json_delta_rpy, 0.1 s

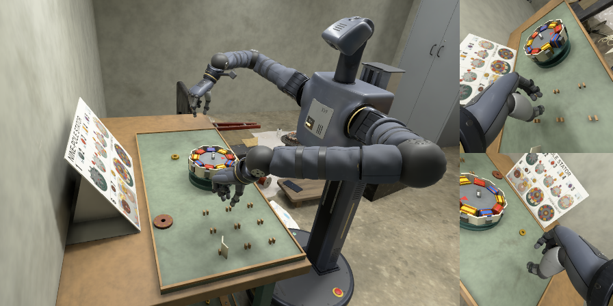R 480 -289 175, 0 1 -100, 92 39 0, 20, tips 15 22 124, 15 72 126, 6 44 74, -10 40 66, -21 39 59. L 518 187 99, 0 -3 -100, -32 95 -3, 16, tips 14 -31 125, 23 -62 126, 6 -62 125, -10 -40 66, -21 -39 59. Base. Camera 795 808 628, -34 -81 -48, -93 34 9

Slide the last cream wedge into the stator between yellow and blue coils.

{"right": {"grip": 0.20}, "left": {"position": {"x": 7.3, "y": 14.4, "z": -3.3}, "rotation": {"roll": 0.2, "pitch": 0.2, "yaw": 8.9}}}
